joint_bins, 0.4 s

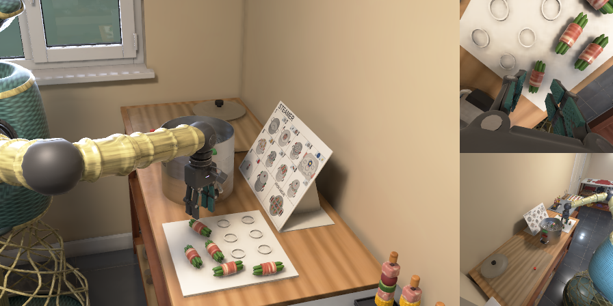R joints 124 53 54 114 -74 -76 -74, 673 -268 98, 0 1 -100, -80 -60 0, 48. Torso joints 578. Base. Camera 598 -1535 927, 11 88 -45, 99 -11 3

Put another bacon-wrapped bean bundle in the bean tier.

123 128 126 129 123 133 129 109 129 128 128 128
